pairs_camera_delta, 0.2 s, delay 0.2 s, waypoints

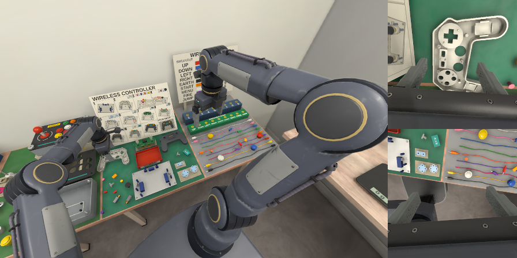R 58 -47 581, 0 66 75, 80 -45 40, 110. L -453 128 802, 0 66 75, 34 70 -63, 82. Base. Camera 1528, 0 -66 -75

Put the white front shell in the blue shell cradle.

R: position x=+0 y=+0 z=-1 rotation rx=+0.1 ry=+0.0 rz=+0.0 | L: position x=+1 y=-1 z=+2 rotation rx=+0.1 ry=+0.1 rz=+0.2 | base forward=+1 left=+0 turn_left=+0.0
